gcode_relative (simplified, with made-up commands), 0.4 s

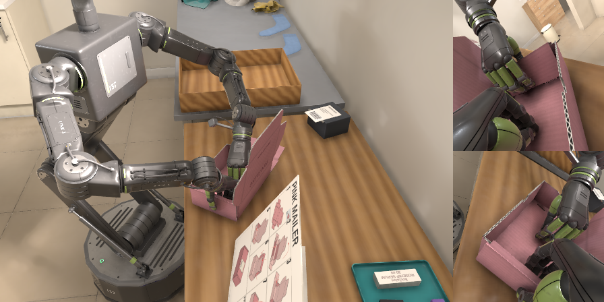R 498 -163 813, 0 -10 -100, 2 99 -10, 24, tips 16 32 122, 21 71 125, 4 71 125, -13 67 121, -27 71 110. L 502 -38 796, 5 -22 -97, -24 94 -23, 0, tips 14 -47 121, 21 -51 125, 5 -48 124, -12 -51 122, -27 -53 109. Base. Camera 854 -858 1639, -33 71 -62, 92 39 -3

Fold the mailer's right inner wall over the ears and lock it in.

T1 G91 G1 X-0.4 Y-3.7 Z-0.6 A2.3 B0.0 C0.8 S7.1
T1 M100 (thumb) -0.7 -1.7 1.0
T2 G91 G1 X0.0 Y0.3 Z0.0
